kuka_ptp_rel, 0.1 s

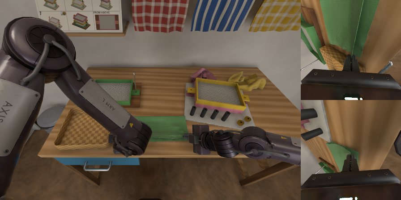R joints 81 76 -115 131 -20 -29 23, 430 -172 29, 54 34 -77, -82 0 -57, 2. L joints 111 -3 -140 119 -72 -23 -55, 435 157 29, 53 38 -76, -82 1 -57, 2. Torso joints 687. Base. Head 0 47. Camera 134 -2 597, 68 0 -73, 0 -100 0

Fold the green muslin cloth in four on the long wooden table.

R: PTP_REL {A1 -0.14, A2 0.20, A3 -0.10, A4 0.07, A5 0.48, A6 -0.01, A7 -0.47}
R: GRIP(0.0)
L: GRIP(0.1)
